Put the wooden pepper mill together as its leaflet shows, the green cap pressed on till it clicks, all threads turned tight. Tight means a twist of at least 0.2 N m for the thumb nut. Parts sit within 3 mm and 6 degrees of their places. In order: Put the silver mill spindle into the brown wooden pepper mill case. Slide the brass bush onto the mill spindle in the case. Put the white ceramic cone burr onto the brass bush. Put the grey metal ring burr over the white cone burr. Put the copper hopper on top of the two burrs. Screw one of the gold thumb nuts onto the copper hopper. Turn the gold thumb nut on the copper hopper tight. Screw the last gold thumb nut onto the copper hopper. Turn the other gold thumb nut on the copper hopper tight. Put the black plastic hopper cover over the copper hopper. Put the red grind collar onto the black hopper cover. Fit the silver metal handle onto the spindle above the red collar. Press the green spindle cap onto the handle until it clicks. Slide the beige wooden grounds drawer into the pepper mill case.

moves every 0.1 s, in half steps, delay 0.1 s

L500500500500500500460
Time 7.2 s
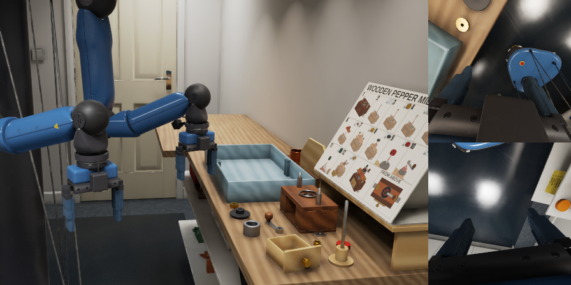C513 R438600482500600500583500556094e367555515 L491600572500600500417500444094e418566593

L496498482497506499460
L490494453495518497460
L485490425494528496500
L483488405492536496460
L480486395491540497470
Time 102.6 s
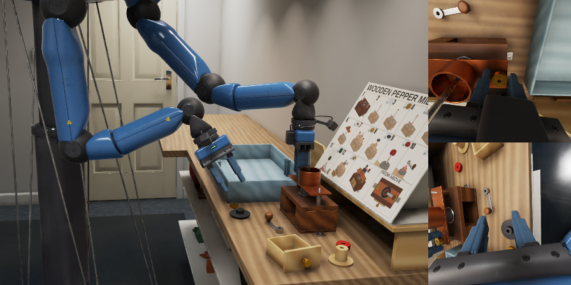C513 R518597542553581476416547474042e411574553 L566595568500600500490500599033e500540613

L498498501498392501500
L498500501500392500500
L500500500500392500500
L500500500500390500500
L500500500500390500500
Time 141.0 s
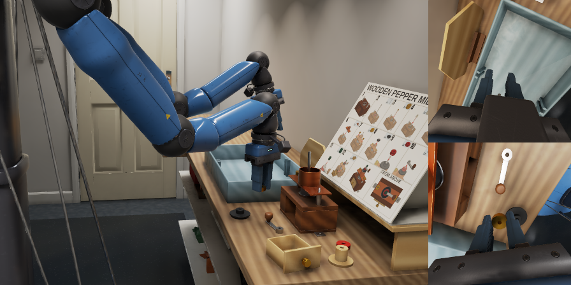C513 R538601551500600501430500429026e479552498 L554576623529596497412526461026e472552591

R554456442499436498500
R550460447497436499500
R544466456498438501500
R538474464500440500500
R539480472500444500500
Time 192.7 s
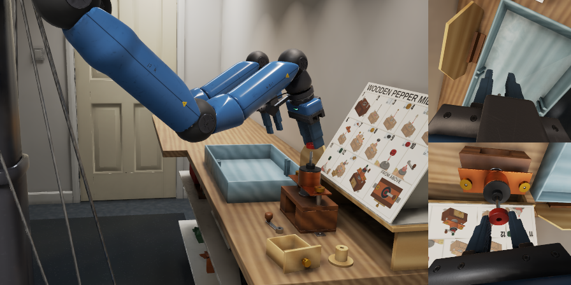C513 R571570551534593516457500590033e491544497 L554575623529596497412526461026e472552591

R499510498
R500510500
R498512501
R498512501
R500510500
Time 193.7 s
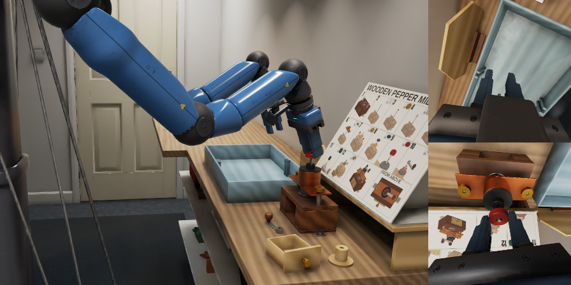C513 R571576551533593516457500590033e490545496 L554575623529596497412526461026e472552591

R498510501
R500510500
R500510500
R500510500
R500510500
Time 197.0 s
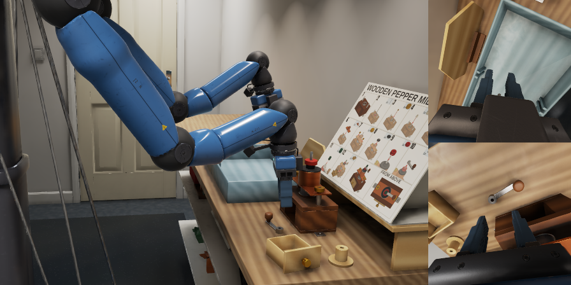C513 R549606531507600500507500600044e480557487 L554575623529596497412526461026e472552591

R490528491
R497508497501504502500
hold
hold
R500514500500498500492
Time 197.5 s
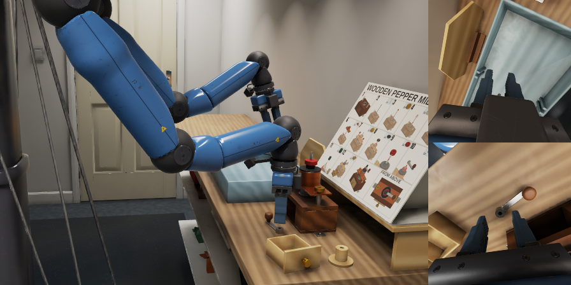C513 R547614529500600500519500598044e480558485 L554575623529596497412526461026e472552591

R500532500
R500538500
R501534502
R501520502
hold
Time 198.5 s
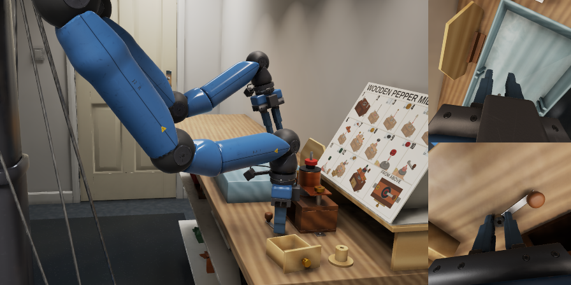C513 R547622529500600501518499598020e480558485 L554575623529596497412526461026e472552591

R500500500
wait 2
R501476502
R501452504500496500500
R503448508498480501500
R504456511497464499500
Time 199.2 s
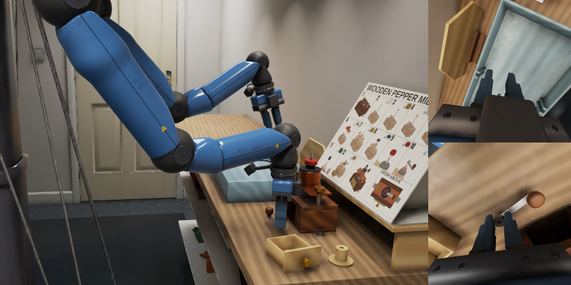C513 R547617529500600501517499599019e480558485 L554576623529596497412526461026e472552591

R506458517497448499500
R506456519497438499500
R507454521497434499500
R507452521499434498500
R509450520499434498500
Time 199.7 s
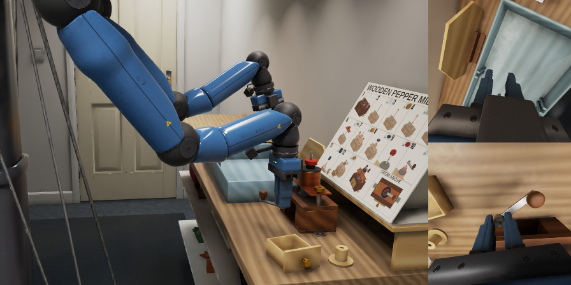C513 R549605534502600499467502594019e483555489 L554576623529596497412526461026e472552591

R507450521497434499500
R508448525497432499500
R508450523499432498500
R508450523499434498500
R508452523499434498500
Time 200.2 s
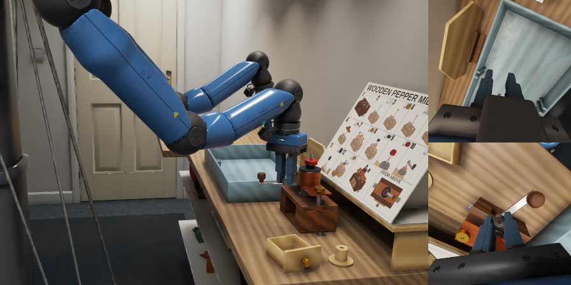C513 R551591540504600499417504555019e486550494 L554575623529596497412526461026e472552591

R507456521501434497500
R506462517501434497500
R504470513499434498500
R506474513500432500500
R513472515501432502500
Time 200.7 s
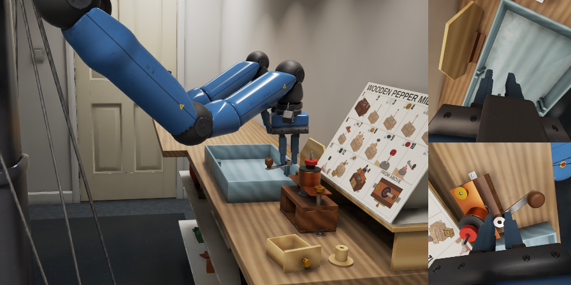C513 R553580545506600502400506494019e489545497 L554575623529596497412526461026e472552591

R522468514499434503500
R530468513496434501500
R535474511494434502500
R537480509494438502500
R534486506496444501500
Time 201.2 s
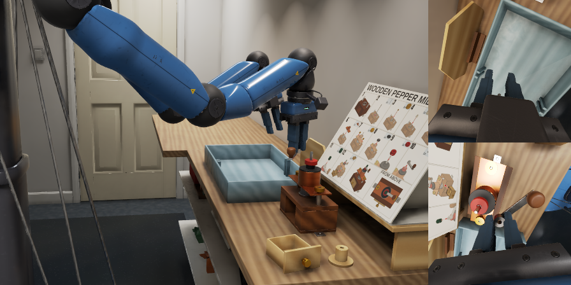C513 R560572549501600502424502435019e497534502 L554575623529596497412526461026e472552591

R524490502497454499500
R515492501497466499500
R507496502498482501500
R502498499500494500500
R500498500
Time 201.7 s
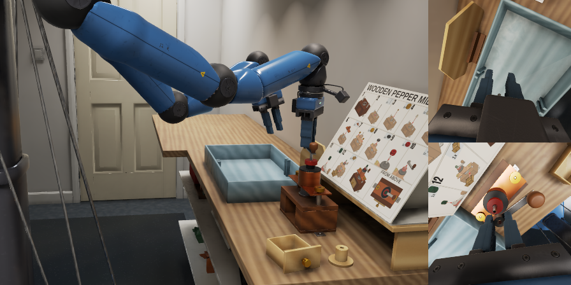C513 R566570550500600499453499412019e502525504 L554575623529596497412526461026e472552591

hold
hold
R503500501
R509502501501502502500
R511502501501502504500
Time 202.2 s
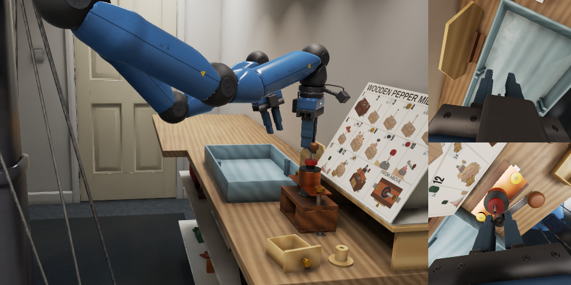C513 R566570550500600500454500411019e502525504 L554575623529596497412526461026e472552591

R508502499
R510502499501502502500
R510502499
R504504501
R500508500500500500500
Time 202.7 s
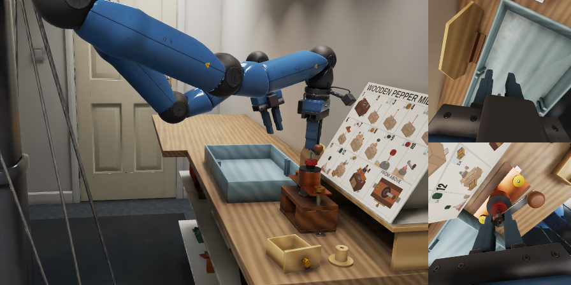C513 R569571550497600500452499412019e505519505 L554575623529596497412526461026e472552591

R500510500
R499510498
R500510500
R500512500
R498510501
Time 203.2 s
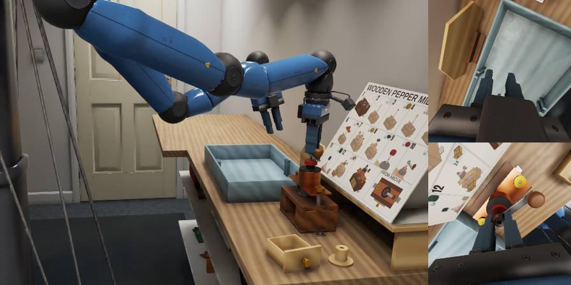C513 R569574551497600500452499412019e505519505 L554575623529596497412526461026e472552591

R497508499
R500510500
R500510500
R500510500
R499510498
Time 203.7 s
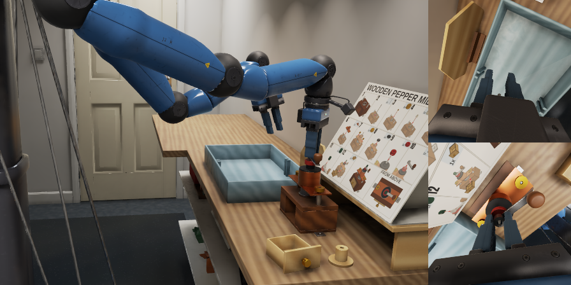C513 R569577551497600500452499412019e505520505 L554576623529596497412526461026e472552591

hold
hold
R498500501500492500500
R498500501500484500500
R498498501500476500500
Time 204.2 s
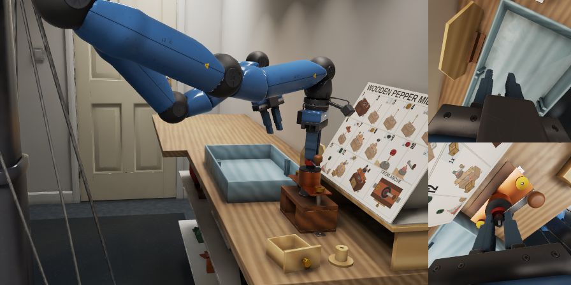C513 R569578551497600500456499410019e505520504 L554575623529596497412526461026e472552591

R500498500498472501500
R500498500500474500500
R500498500500480500500
hold
hold
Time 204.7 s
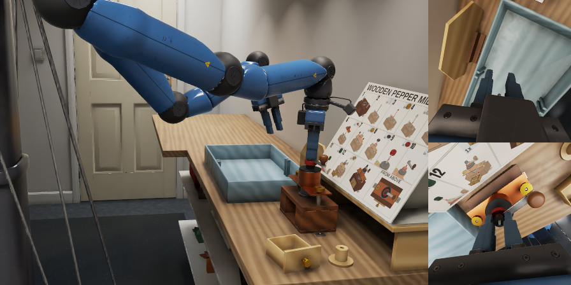C513 R569578551497600499477499403019e505519505 L554575623529596497412526461026e472552591

R497500499500508500500
R497500499500516500500
R500500500500518500500
R500498500500514500500
R500498500500508500500
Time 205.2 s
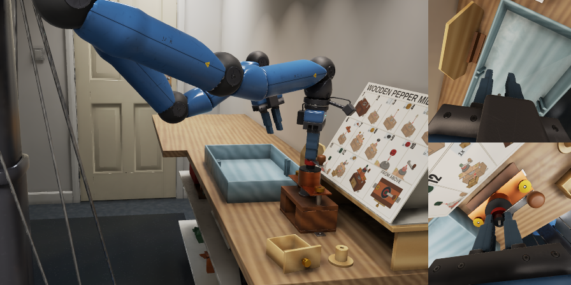C513 R569578551497600500466499406019e505519505 L554575623529596497412526461026e472552591

hold
hold
hold
R499500498500500500511
hold
hold
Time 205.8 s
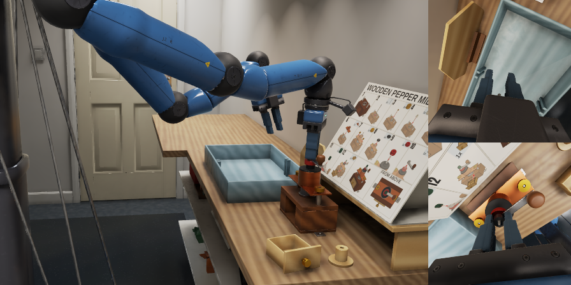C513 R569578551497600500464499407020e505519505 L554575623529596497412526461026e472552591

hold
R498496501
R498476501
R499458498500500500504
R506454487502502499500
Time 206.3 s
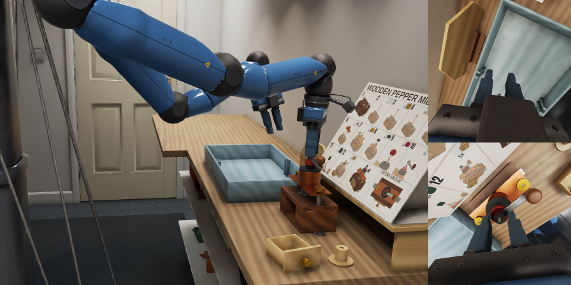C513 R569575551497600500464499407034e505519505 L554576623529596497412526461026e472552591

R513460475502504499500
R521464457501508497500
R530466439501510497500
R530474420504510494500
R523482412507512489500
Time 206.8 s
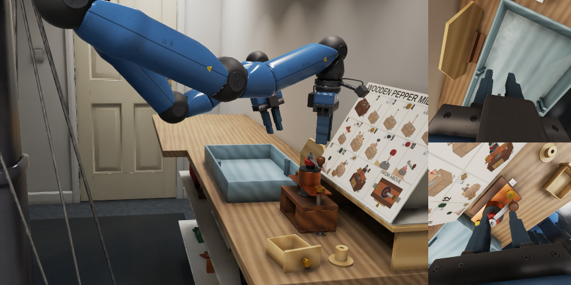C513 R575564539499600502458501409034e507521500 L554576623529596497412526461026e472552591

R509496408509516482500
R496510406509520478500
R484520402510522480500
R478524396507520483500
R474528393506518485500
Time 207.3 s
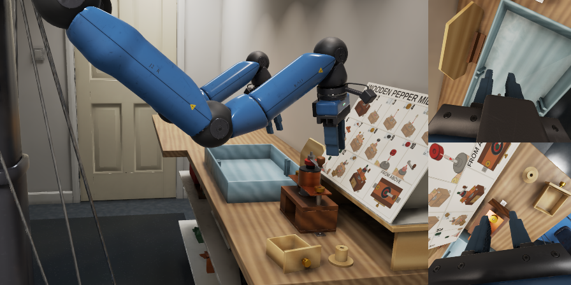C513 R575565513518598510445518418034e500543483 L554575623529596497412526461026e472552591

R475528394504518488500
R476530392501518496500
R474530391498518501500
R474528391500518500500
R474528393499518498500
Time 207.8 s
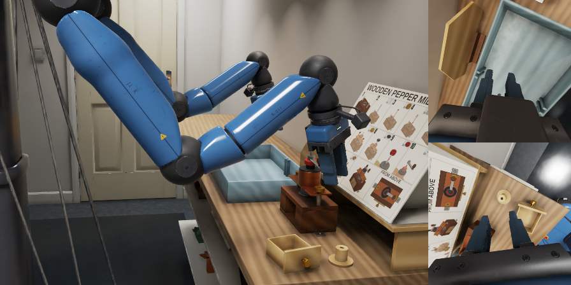C513 R568573483526596508433524429034e487558467 L554575623529596497412526461026e472552591

R473528393497518499500
R472528391499518503500
R472528391499518504500
R472526391499518504500
R472526391498518507500
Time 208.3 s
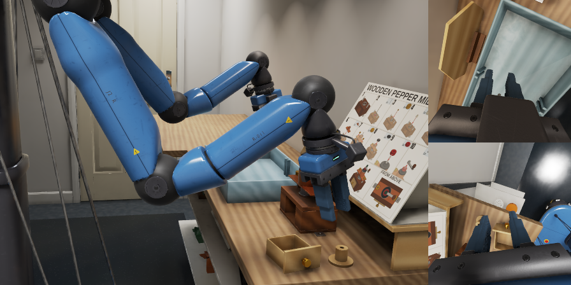C513 R560581452526596503422523442034e477565456 L554575623529596497412526461026e472552591

R470528392499518509500
R471528394501518508500
R472526398502518506500
R476522411501516502500
R481518426499512498500
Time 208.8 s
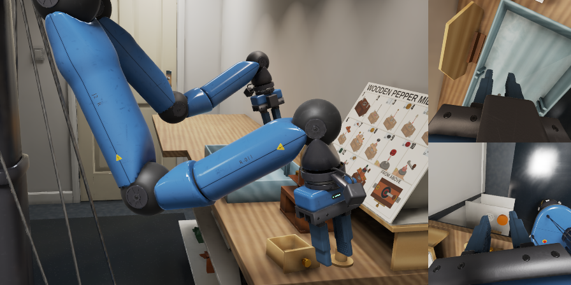C513 R552589423520598501412519456034e472566446 L554575623529596497412526461026e472552591

R489510455497508499500
hold
hold
hold
hold
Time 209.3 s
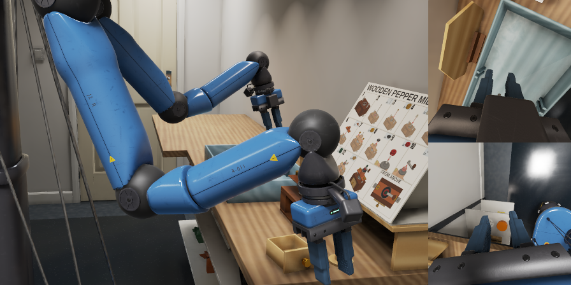C513 R551590415521598499410519461034e471566443 L554575623529596497412526461026e472552591

hold
B501502500
B503508500
B507518500
B512528501
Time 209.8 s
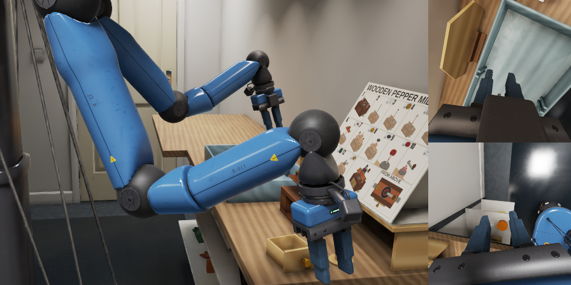C513 R551591417521598499410519461034e471566445 L555575624530596498412526461026e472552592

B516537501
B519544501
B521550501
B523555501
B525558501
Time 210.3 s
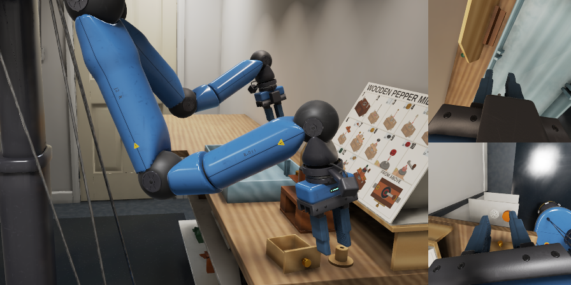C513 R558591443521598499410519460034e477566468 L561576651529596497412526461026e478552615

B526560501
B525560501
B524558501
B523555501
B522550501
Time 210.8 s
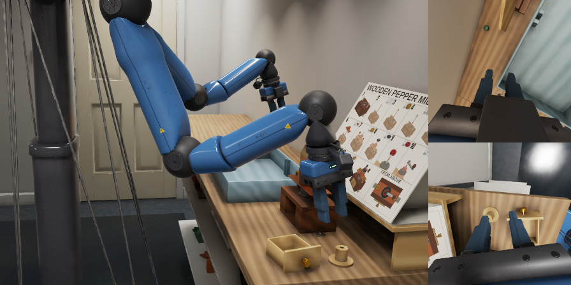C513 R566590479521598498410519460034e485566502 L568576686529596497412526461026e485552650

B519543501
B515536501
B511527500
B508518500
B504508500
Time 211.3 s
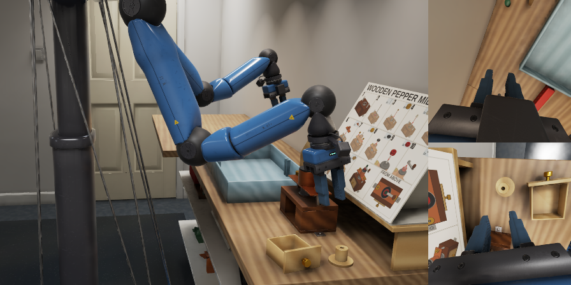C513 R572590501521598498410519460034e491566526 L573576708529596497412526460026e491552674

hold
hold
hold
hold
hold
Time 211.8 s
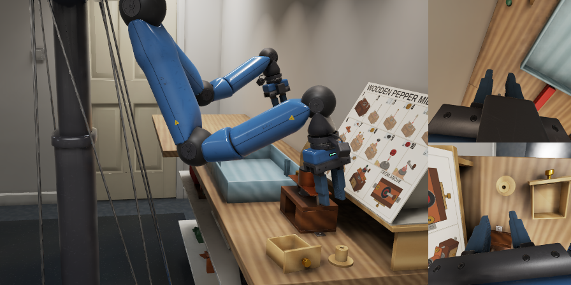C513 R572591501521598499410519460034e492566528 L573575708530596498412526461026e492552676

hold
R500506500e500508500 L500508500e500508500
R499522498e500522500 L499520498e500522500
R499538498e498536501 L499534496e500536500
R499548498e498542501 L499546498e497542499
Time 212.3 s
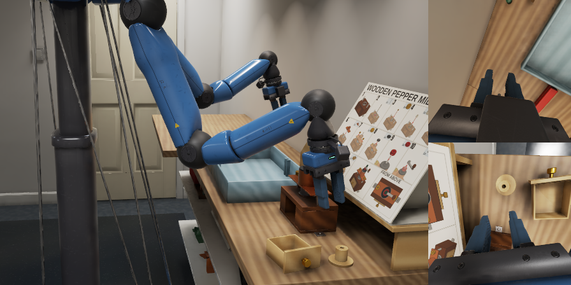C513 R572594501521598499410519460034e492568529 L573579709529596498412526460026e491554676

R500548500e496542501 L501550502e497544499
R501544502e498542501 L501546502e500542500
R501536502e500540500 L500538500e500540500
R500526500e504538499 L500524500e503536501
R499510498 L500508500
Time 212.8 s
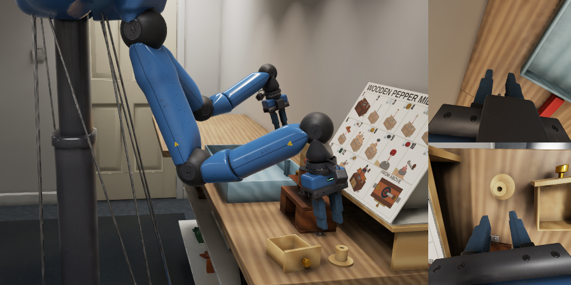C513 R572606502521598499410519460034e491580529 L574591709529596497412526460026e491566676

hold
hold
hold
hold
L511512484496484501517
